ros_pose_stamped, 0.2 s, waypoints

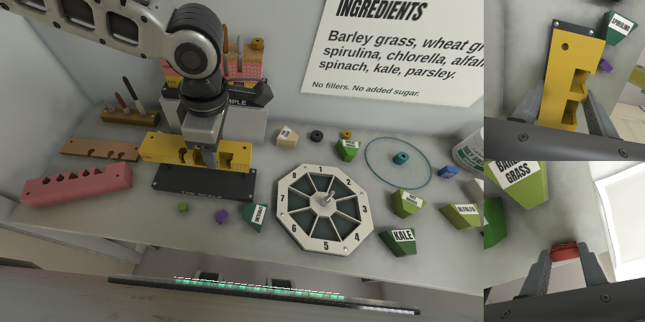R 176 -617 34, 0 0 -100, -18 -98 0, 37. L 346 81 144, 0 0 -100, -100 6 0, 51. Base. Head 5 57. Camera 110 6 478, 54 5 -84, 9 -100 0
right_pose: {position: {x: 0.1765, y: -0.6167, z: 0.0339}, orientation: {x: -0.996, y: 0.089, z: 0.001, w: 0.001}}
right_gripper: {position: 0.0367}
left_pose: {position: {x: 0.3461, y: 0.0805, z: 0.1440}, orientation: {x: -0.685, y: 0.728, z: 0.000, w: 0.001}}
left_gripper: {position: 0.0513}
base: {forward: 0.0000, left: 0.0000, turn_left: 0.000}
head: {pan: 0.088, tilt: 0.996}

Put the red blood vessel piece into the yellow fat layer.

right_pose: {position: {x: 0.1764, y: -0.6169, z: 0.0338}, orientation: {x: -0.996, y: 0.089, z: 0.001, w: 0.001}}
right_gripper: {position: 0.0001}
left_pose: {position: {x: 0.3461, y: 0.0805, z: 0.1390}, orientation: {x: -0.686, y: 0.728, z: 0.001, w: 0.002}}
left_gripper: {position: 0.0414}
